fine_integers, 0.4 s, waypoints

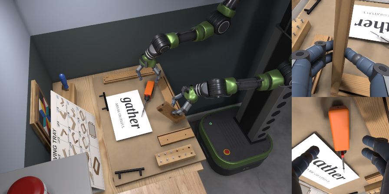R 676 -116 973, 4 17 -98, -87 49 5, 72, tips 0 -45 146, 12 44 146, -12 44 146. L 626 136 982, 81 18 -56, 15 -98 -10, 9, tips 0 13 144, 12 -13 146, -12 -13 146. Base. Camera 939 790 1951, -17 -62 -77, -96 29 -3
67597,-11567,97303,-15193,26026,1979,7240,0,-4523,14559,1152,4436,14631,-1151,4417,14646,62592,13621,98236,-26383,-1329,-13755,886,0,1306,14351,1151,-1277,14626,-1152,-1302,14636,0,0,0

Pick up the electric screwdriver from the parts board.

67580,-11563,97313,-15194,26027,1980,7259,0,-4497,14559,1152,4526,14627,-1152,4511,14645,66668,13672,96683,-28388,-796,-8448,0,0,-1833,12314,1151,1657,12978,-1151,1659,13014,-11,6,1
